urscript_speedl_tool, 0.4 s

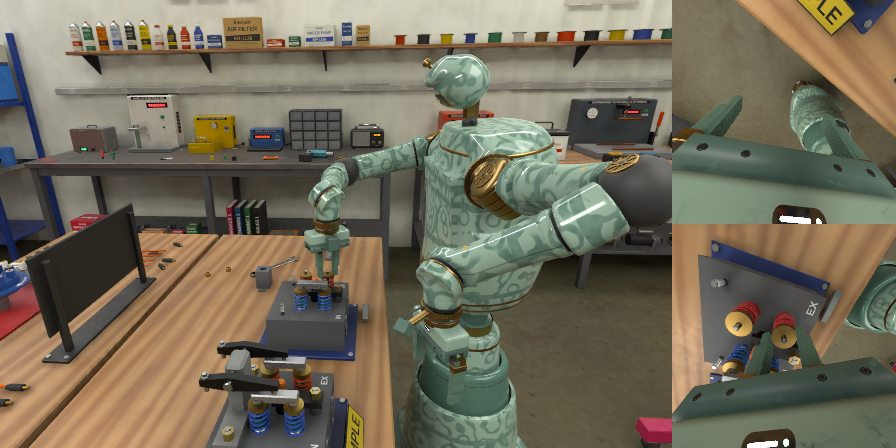R -30 503 991, -1 100 0, 90 1 43, 32. L 176 525 611, 0 100 0, -31 -1 95, 110. Base. Camera 661, 0 35 94, 100 1 0

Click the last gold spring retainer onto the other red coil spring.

speedl(in_tool([-0.003, -0.001, 0.002, 0.01, 0.02, 0.02]), a=5) # right
rq_move(146) # right
speedl(in_tool([0.000, 0.000, 0.000, 0.00, 0.00, 0.00]), a=5) # left
rq_move(0) # left
set_base([0.000, 0.000, 0.000])
